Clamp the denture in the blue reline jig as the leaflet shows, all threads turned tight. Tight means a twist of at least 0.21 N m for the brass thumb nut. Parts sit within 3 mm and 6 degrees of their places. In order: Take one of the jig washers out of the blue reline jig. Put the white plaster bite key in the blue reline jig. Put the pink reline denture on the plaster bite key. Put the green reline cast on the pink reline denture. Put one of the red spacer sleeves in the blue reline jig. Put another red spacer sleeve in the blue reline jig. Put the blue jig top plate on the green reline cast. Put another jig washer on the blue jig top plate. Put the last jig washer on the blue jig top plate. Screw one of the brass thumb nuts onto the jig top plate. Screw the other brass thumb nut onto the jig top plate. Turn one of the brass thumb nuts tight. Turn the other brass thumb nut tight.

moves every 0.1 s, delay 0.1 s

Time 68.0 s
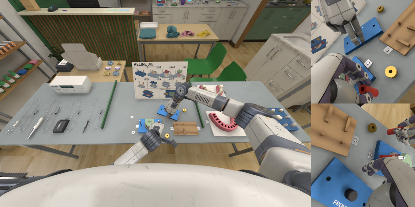C555 R529663351489589544457536417096t515490624i523603625m506604625r490540566l479540559e598593298 L506661306499600497474497404009t515467624i524443625m507442625r490460561l480461555e433636240 E500554

L468473523l500499498
L464476525i498507498r500499498
L462478526t501484495l500499499
L463481526i498507497r499499498l500499499
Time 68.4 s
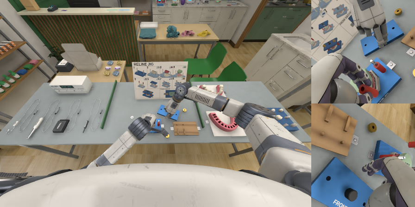C555 R529663351489589544457536417096t515490624i523603625m506604625r490540566l479540559e598593298 L495650314499600497474497404009t515467624i524443625m506442625r491460559l479461553e426634248 E500554

L467485524r499499499
L472490520m499510495l500499499
L480497514r500499499
L489504508r500499499l500499499
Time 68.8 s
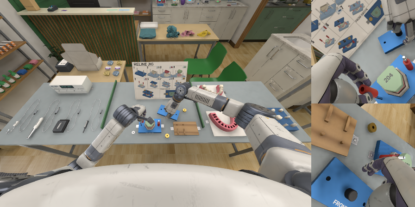C555 R529663351489589544457536417096t515490624i523603625m506604625r490540566l479540559e598593298 L479643325499600497474497404009t515467624i523443625m506442625r490459557l479459552e418630254 E500554

L495506503
L498504500500499500500
L500502500
hold
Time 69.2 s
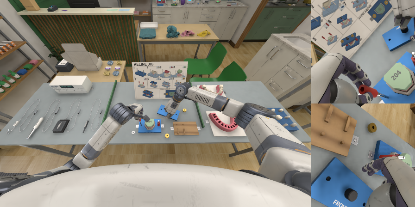C555 R529663351489589544457536417096t515490624i523603625m506604625r490540566l479540559e598593298 L476644327499600497474497403009t515467624i523444625m505442625r490458556l478458551e415630253 E500554

hold
R499503502495500499500 L501501499501500500500
R499506505490500497500 L502502499503500500500
R498511509483500495500 L501504499
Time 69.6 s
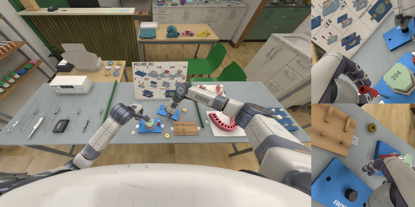C555 R529663351490590542458534416096t515490624i523603625m506604625r490540566l479540559e597593299 L476644327499600497474497403009t515467624i523444625m505442625r490458556l478458551e415630253 E500554

R497515510479500494500 L500504500
R496515509480500495500 L499504501
R497513508484500496500 L499503501
R498513506486500496500t500503501i500498501m500497500 L500503499
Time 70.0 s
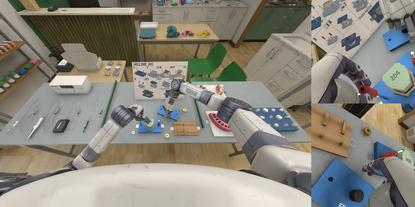C555 R528668354495598520459516410096t515490624i523603625m506604625r490540566l479540559e579594307 L477646327499600500474499403009t515467624i523444625m505442625r490458556l478458551e415630251 E500554

R499513505490501496500t500507501i500493501m500495500 L500503499t500484495r500499500
R500514503494501497500i500494500m500495500 L500503500
R501511501497500499500m500495500 L500502500
Rt500499499i500503499m500495500
